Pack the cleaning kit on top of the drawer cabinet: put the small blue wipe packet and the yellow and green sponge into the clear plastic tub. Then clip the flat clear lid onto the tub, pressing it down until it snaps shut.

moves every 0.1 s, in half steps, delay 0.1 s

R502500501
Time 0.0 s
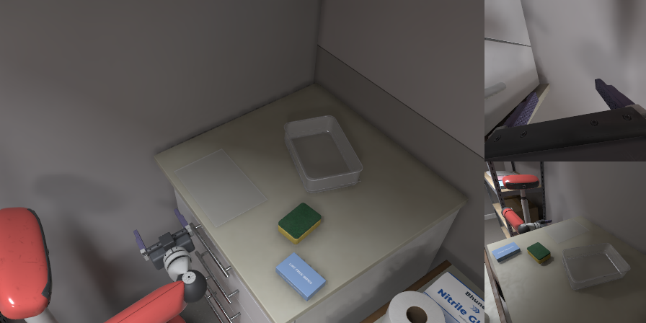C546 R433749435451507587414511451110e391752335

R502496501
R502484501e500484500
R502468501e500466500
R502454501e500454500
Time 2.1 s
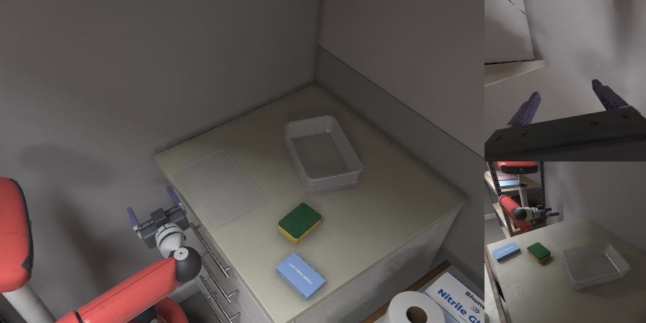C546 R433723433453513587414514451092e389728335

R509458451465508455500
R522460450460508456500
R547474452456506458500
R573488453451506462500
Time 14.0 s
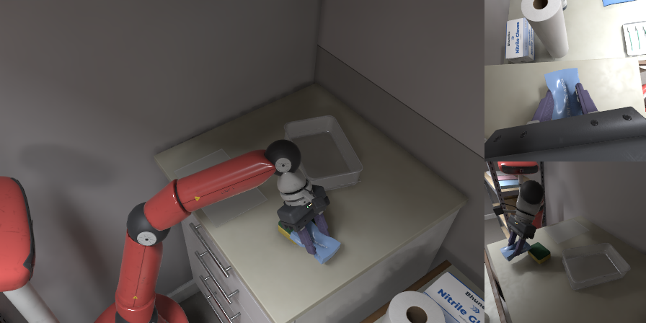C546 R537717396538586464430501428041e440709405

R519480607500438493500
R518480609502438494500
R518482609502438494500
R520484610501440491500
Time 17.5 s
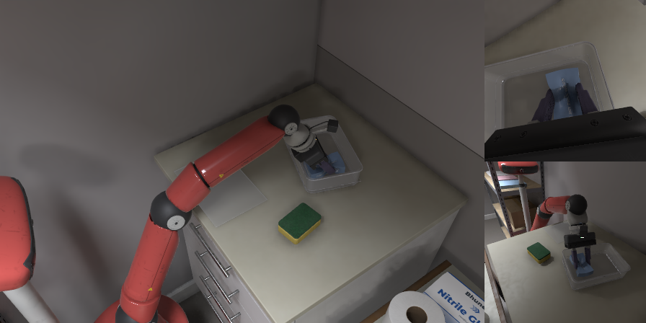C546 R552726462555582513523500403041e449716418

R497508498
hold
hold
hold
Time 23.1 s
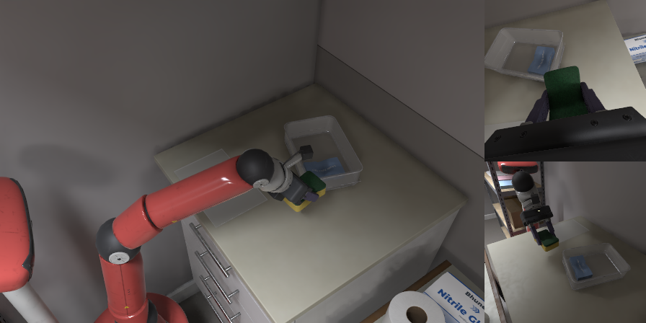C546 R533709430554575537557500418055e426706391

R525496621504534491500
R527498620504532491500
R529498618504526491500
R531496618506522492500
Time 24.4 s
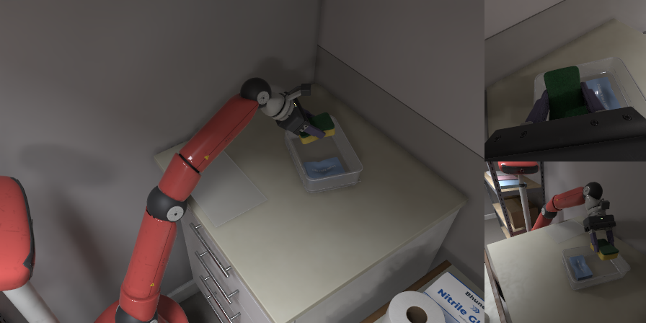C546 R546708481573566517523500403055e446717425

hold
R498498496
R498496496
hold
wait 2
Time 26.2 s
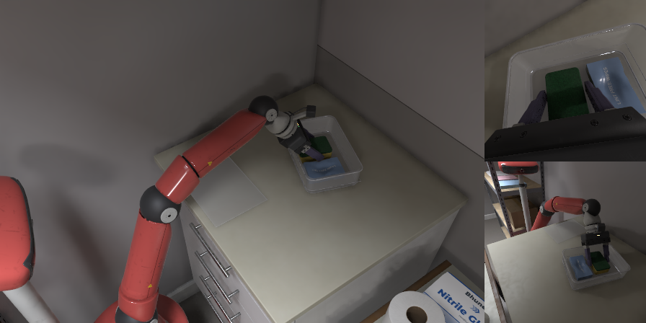C546 R546727481565574515523500403072e443715422

hold
R492488497
R483476496501500498500
R470454491501500496500
R456440487501500496500
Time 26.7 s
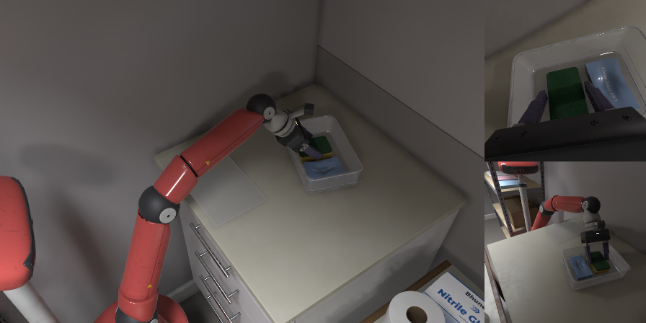C546 R544724480566574515523500403072e442715422

R437436482499496497500
R425446476498494503524
R408466464495488511500
R395488455489484519500
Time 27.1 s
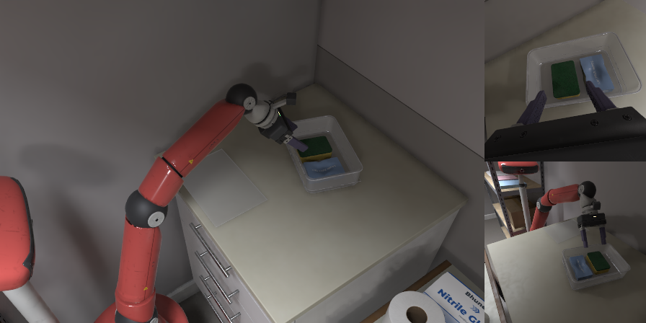C546 R530713476565574517526499403083e436711417

R384506450489482524500
R381520451489480527500
R381530451489478527500
R382534449489478527500
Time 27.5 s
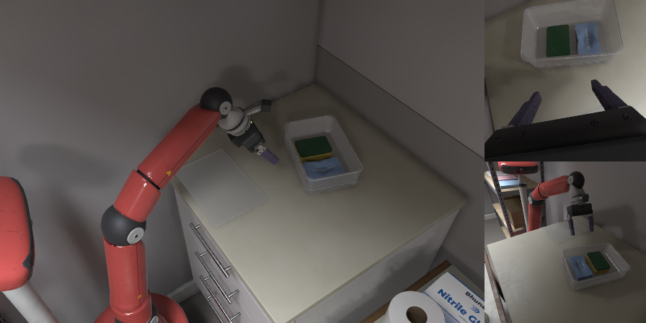C546 R507715466550584519539497408096e426706402

R387536453492480526500
R398532458493482524500
R423524467492486519500
R450514478494490513500
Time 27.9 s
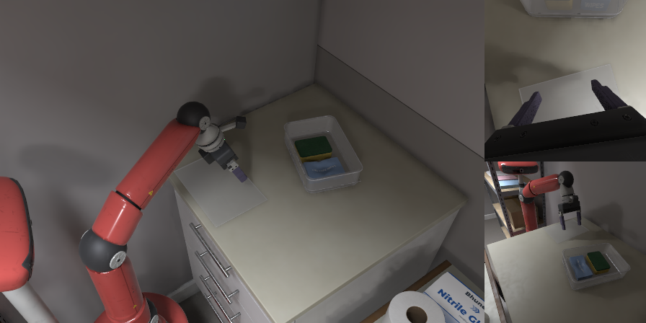C546 R485721457534592519551499414096e418705385

R475508490
R492504497499498504500
hold
R503500499
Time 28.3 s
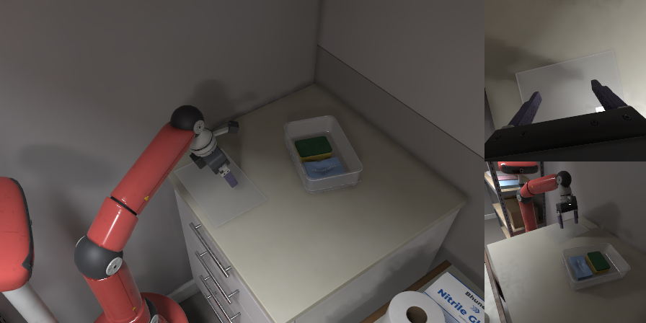C546 R480723455529594519554500416096e417706382

hold
hold
hold
R503500499
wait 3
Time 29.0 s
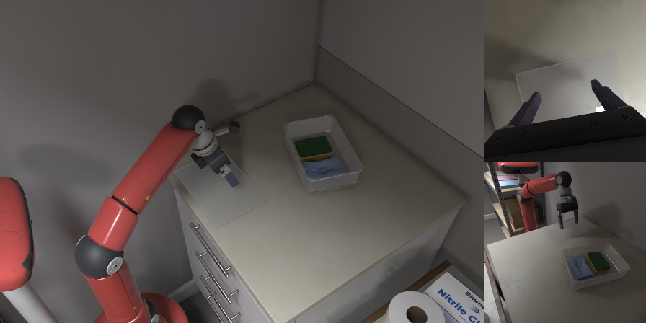C546 R481723455529594519554500416096e417705382

R503518499
R503536499
R501542498
R499534497e500504478
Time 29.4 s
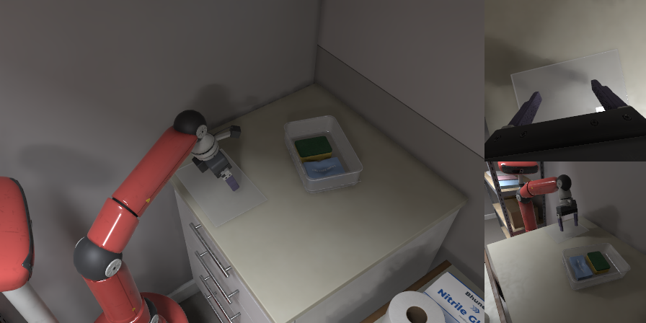C546 R481728455529594519554500416096e416706381

R492522494
R482510488
R462506474
R446506466
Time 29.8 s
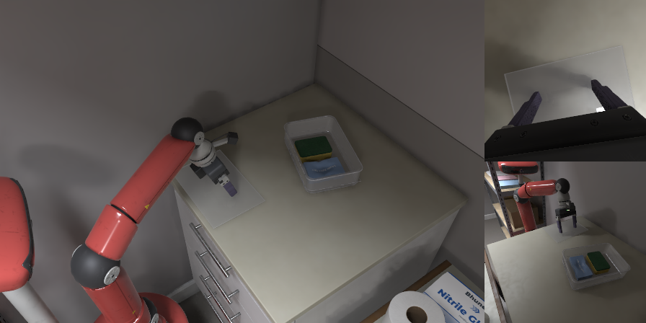C546 R479731454529594519554500416096e416706376

R444506465
R456506472
R475506483
hold
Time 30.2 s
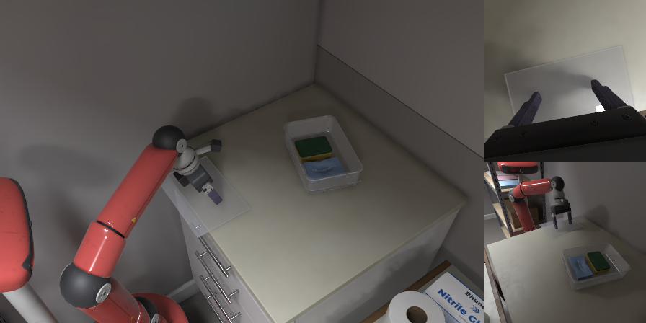C546 R469731447530594519554500416096e412708367

hold
hold
R498498499498498499500
R497488498496496495460
R493472493493492486460
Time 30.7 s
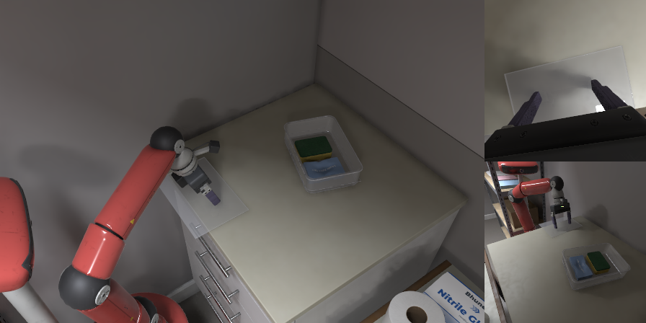C546 R469731447530594519555500416096e412709366

R489462488490486476460
R481466482486478464460
R474478475481472456466
R470490473481470453500
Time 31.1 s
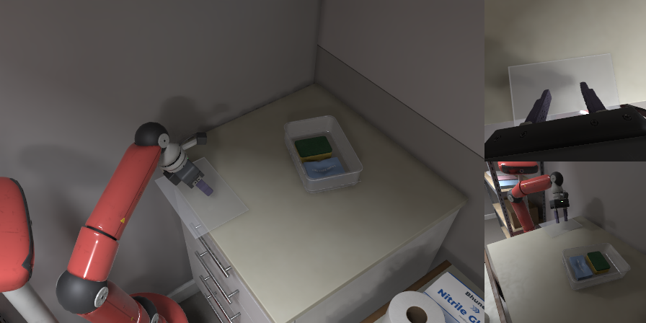C546 R466725445543589516561484423050e411709363

R467494473479470452500
R466496475479470452500
R466496475479470452500
R468496476481470453500
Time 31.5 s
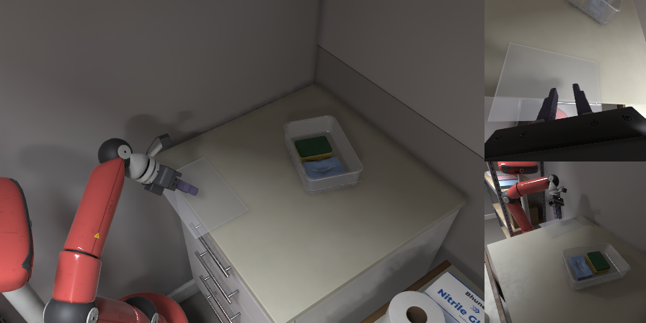C546 R459723439567572516565452441030e407714351

R465496476481472453500
R464496478481472453500
R464496478479470452500e507542437
R469502481479470452500e515544438
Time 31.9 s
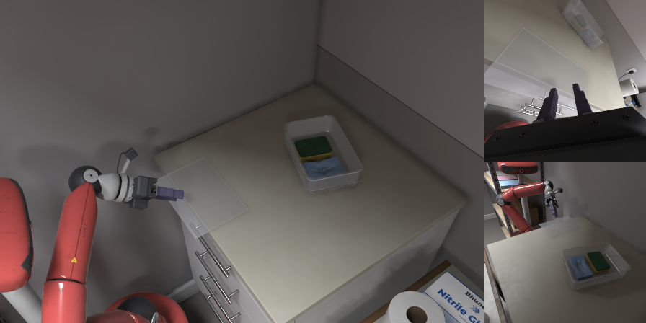C546 R452722434584549524554425462030e404722338

R474510485481470453500
R478522493481470453500
R483530496481470453500
R490536500481472456500
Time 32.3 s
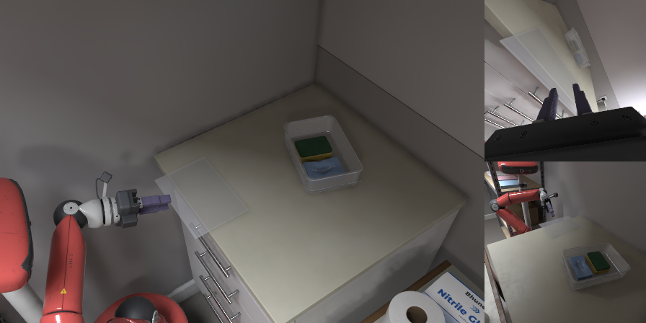C546 R445724431590522538530406484030e408731325

R495536504484476460500
R500530507487482469500
R503522507491488482500
R504510505496494492500
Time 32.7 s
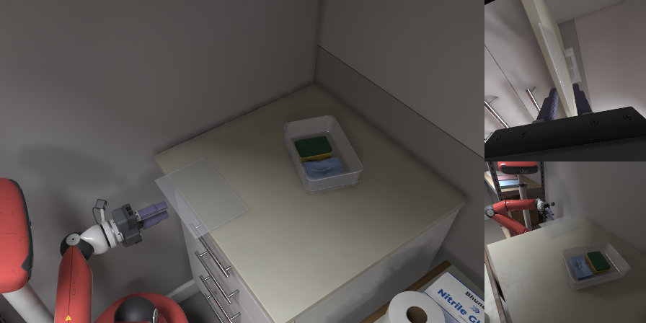C546 R444731431585502552503400498030e414740317

R503504502
hold
hold
R502500501
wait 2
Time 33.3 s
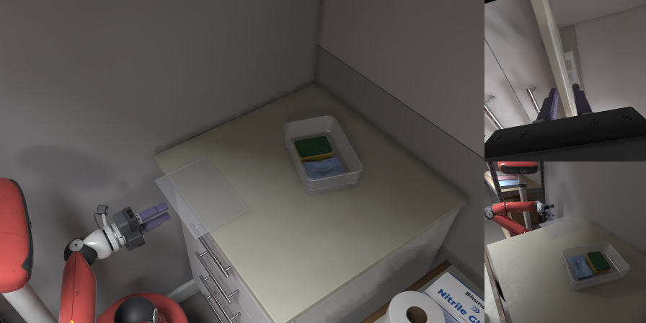C546 R444732431584500554500400500030e415741316

R503500502
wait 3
R508500506
R517500511
R526500518
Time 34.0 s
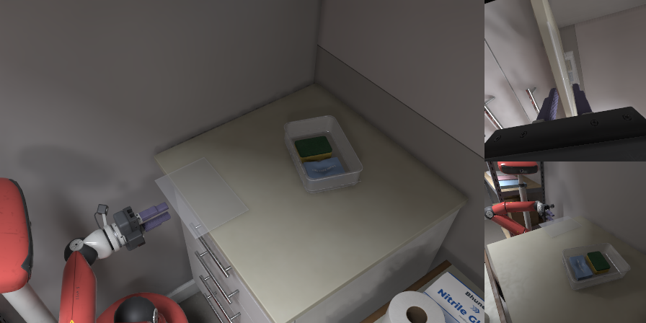C546 R444732431584500554500400500030e415741316

R531500521
R528500519
R521502512
R510502507
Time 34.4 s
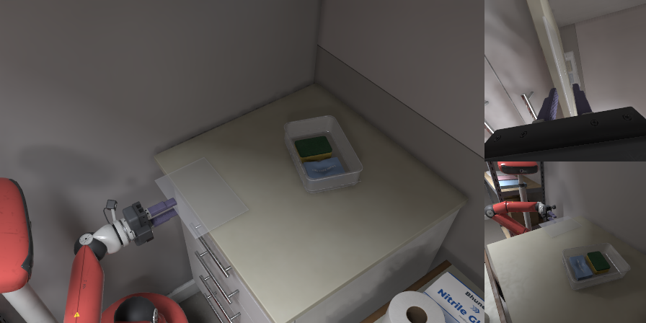C546 R450732435584500554500400500030e415738318

R505500503
hold
R502500501500498500470
hold
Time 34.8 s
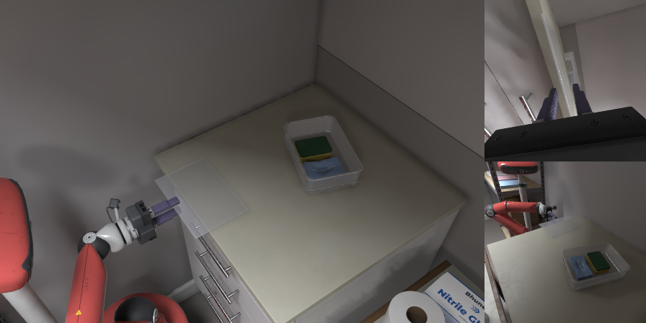C546 R451732436584500554500400500030e415738319

hold
hold
hold
hold
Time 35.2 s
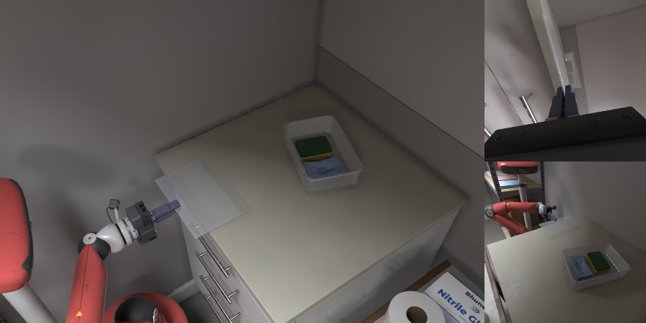C546 R451732436584500555500400500003e415738318

R505488503500502500500
R511474505e507490507
R524450511500504500500
R539430517500504500500
R560422526500508500500
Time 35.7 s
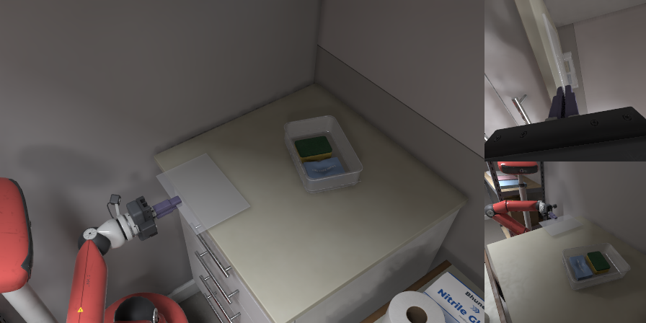C546 R453727437584500554500400500003e416736320

R577428533501510498500
R593448541501512498500
R604472546501514498500
R613490550500514500500e504444575
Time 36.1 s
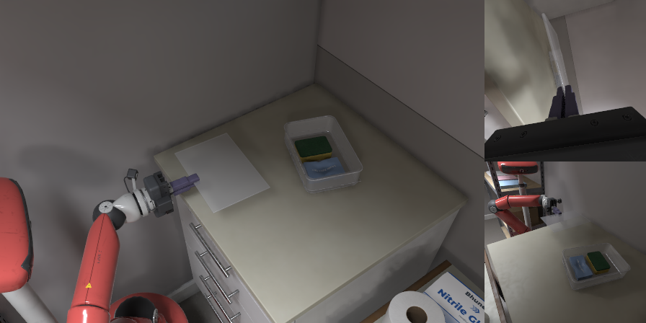C546 R467713443588500548500400500003e415727330

R617498552500514500500e510446584
R619500552501514498500
R619500552501516498500
R619500552500516500500
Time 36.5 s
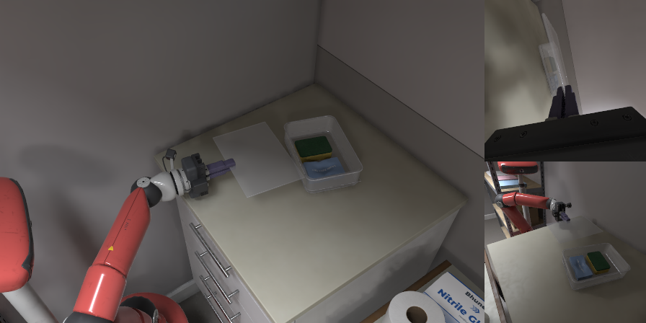C546 R491711454592500539500400500003e417716347

R617500552500516500500
R612500549501514498500
R600500546501512498500
R574500533500510500500
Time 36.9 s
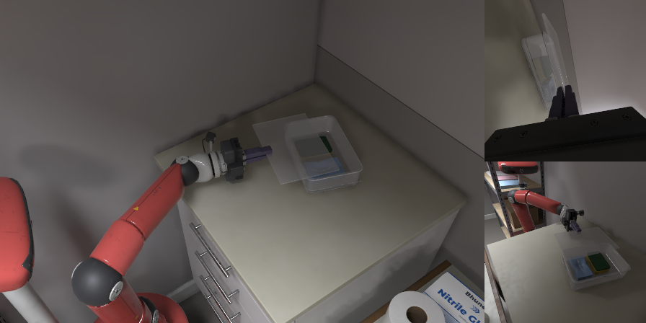C546 R515711464596500528500400500003e419707371

R549500521500506500500
R523500508
hold
hold
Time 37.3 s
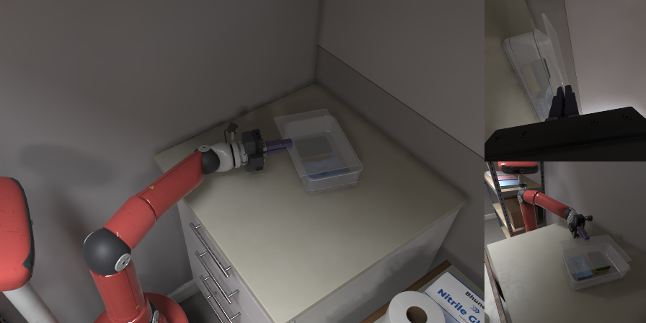C546 R527711469597500523500400500003e420706384

hold
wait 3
R497500498
hold
R499498497
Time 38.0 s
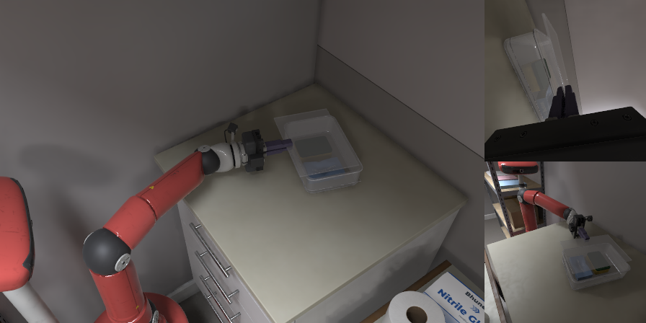C546 R526711469597500523500400500003e420706384

hold
hold
R503510499499500502500
R504520501499500504500
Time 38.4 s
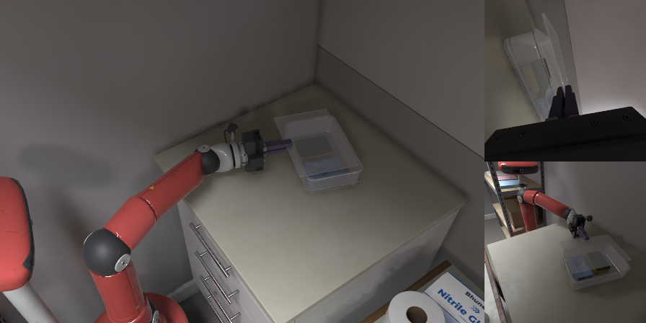C546 R526711469597500523500400500003e420706383

R504522501
R503516499501500503521
R501510498
hold
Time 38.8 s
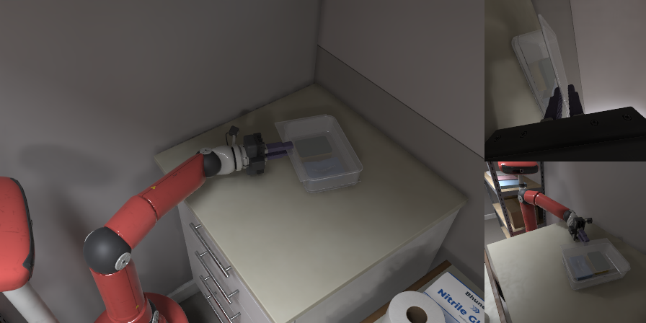C546 R527715469597503524503400500020e420706384

R498500499
hold
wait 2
R486498495
R470494491
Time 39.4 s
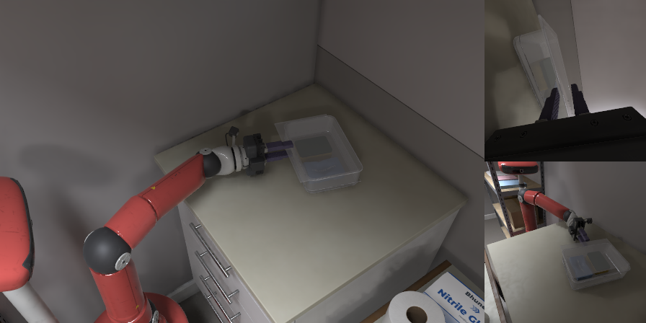C546 R527716469597503523503400500024e420706384

R456484487507504504500
R457472485515510513500
R471456490529516522500
R491448492537522530540
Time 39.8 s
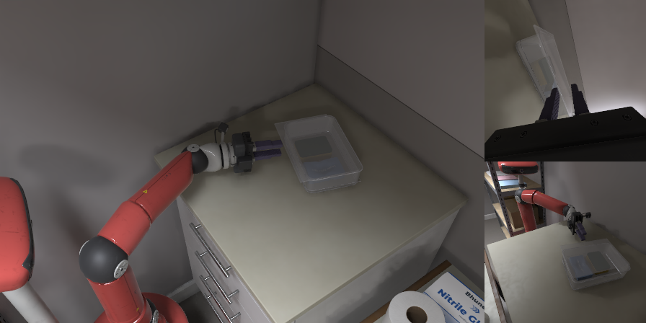C546 R518712467598507520508401493024e420706379

R509458497542524534540
R522472500546526536540
R531488504546526536540
R535496505546526536532
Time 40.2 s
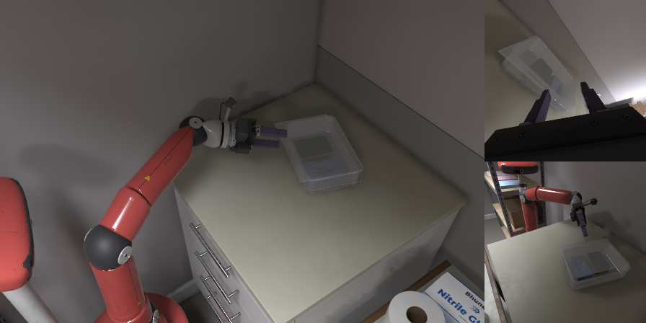C546 R521704467596527507527413460065e420705387

R535500505545526533500
R535500505547526534500
R534504506547524534500
R536506507546524536500
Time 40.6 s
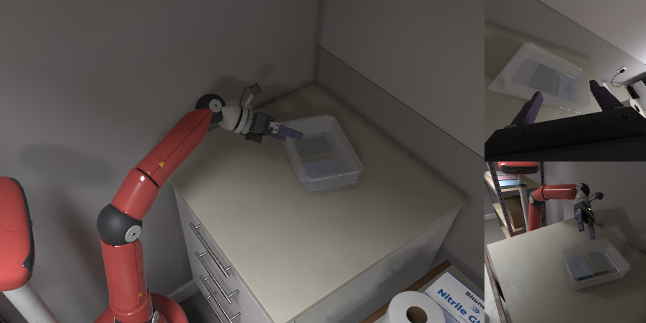C546 R528704468588548503536439429090e423706402

R538512509546524536500
R541520511546526536500
R539524510545526533500
R537526510544522532500
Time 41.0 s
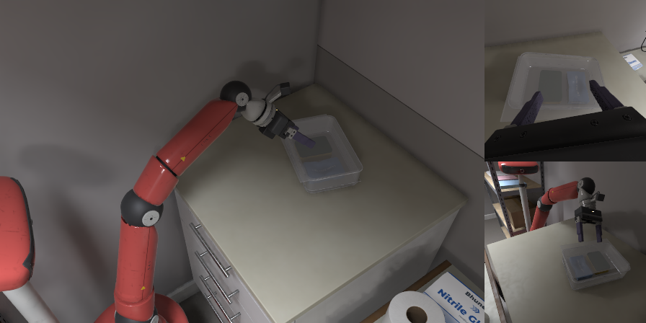C546 R536707471573568507532475409090e433711417

R529528507534516525500
R521530505522512517500
R509524504512506508500
R503516499
